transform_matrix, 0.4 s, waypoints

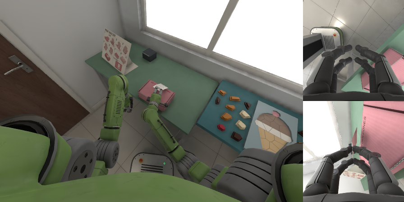R 572 5 949, 95 -14 -29, -26 16 -95, 0, tips 18 -8 146, 18 4 147, -18 3 146, -18 -5 145. L 419 199 926, 0 0 -100, 100 0 0, 6, tips 18 11 146, 18 -11 146, -18 -11 146, -18 11 146. Base. Head 6 58. Camera 96 4 1561, 53 6 -85, 11 -99 0
right matrix: -0.183 -0.263 0.947 0.572 -0.977 0.158 -0.145 0.005 -0.112 -0.952 -0.286 0.949; gripper: 0.000; thumb: 0.018 -0.008 0.146; index: 0.018 0.004 0.147; middle: -0.018 0.003 0.146; ring: -0.018 -0.005 0.145
left matrix: -0.002 1.000 0.003 0.419 1.000 0.002 -0.001 0.199 -0.001 0.003 -1.000 0.926; gripper: 0.006; thumb: 0.018 0.011 0.146; index: 0.018 -0.011 0.146; middle: -0.018 -0.011 0.146; ring: -0.018 0.011 0.146
base: 0.000 0.000 0.000
head: 0.106 1.011

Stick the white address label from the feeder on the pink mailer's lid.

right matrix: -0.184 -0.265 0.946 0.576 -0.977 0.156 -0.146 0.007 -0.108 -0.951 -0.288 0.947; thumb: 0.018 0.003 0.141; index: 0.018 -0.014 0.138; middle: -0.018 -0.012 0.138; ring: -0.018 0.009 0.138
left matrix: 0.007 1.000 0.001 0.450 1.000 -0.007 -0.004 0.192 -0.004 0.001 -1.000 0.926; gripper: 0.007
base: -0.002 -0.002 0.000
